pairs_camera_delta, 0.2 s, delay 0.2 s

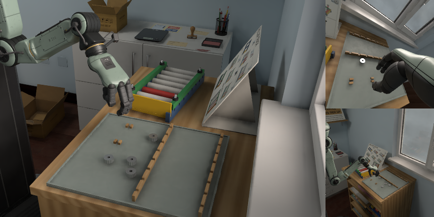R -141 -9 1102, -3 87 49, 66 39 -65, 42, tips 19 25 149, 31 87 150, 8 85 150, -14 48 80. Base. Camera 668, 4 -87 -49

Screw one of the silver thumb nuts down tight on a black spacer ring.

position x=-8 y=+42 z=-63 rotation rx=-0.3 ry=-5.4 rz=-3.4 grip=-2 thumb thumb_x=+0 thumb_y=+1 thumb_z=+0 index index_x=+0 index_y=-2 index_z=+0 middle middle_x=+0 middle_y=-2 middle_z=+0 ring ring_x=+0 ring_y=+0 ring_z=-1 | base forward=+0 left=+0 turn_left=+0.0
